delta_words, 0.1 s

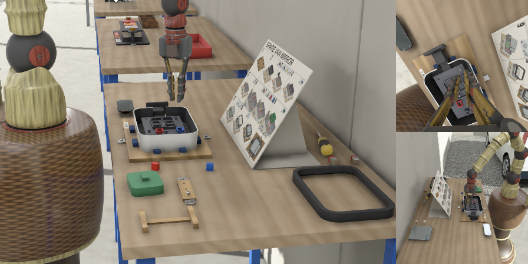R -63 542 1878, 1 100 0, 98 -1 -22, 12. Base. Camera 658, 0 33 94, 100 -1 0

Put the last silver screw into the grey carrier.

R right 4 up 11 near 45 ccw 15 open 8 B500500500
